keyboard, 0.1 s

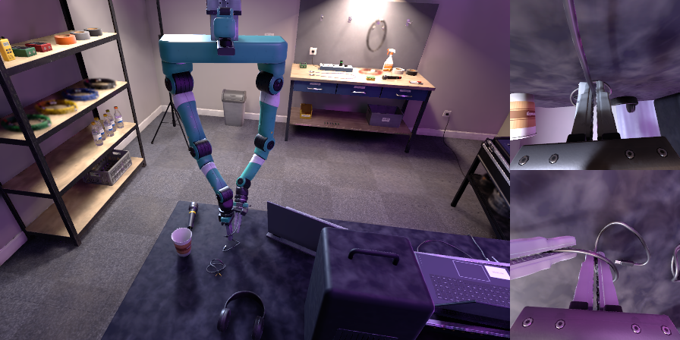R -85 1071 999, 10 99 -12, -25 -9 -96, 4. L -57 1062 1034, -11 65 -75, 99 0 -15, 4. Base. Camera 1097, 2 56 83, 100 -3 0

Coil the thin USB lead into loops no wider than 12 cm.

R> e2 x4 L> x4
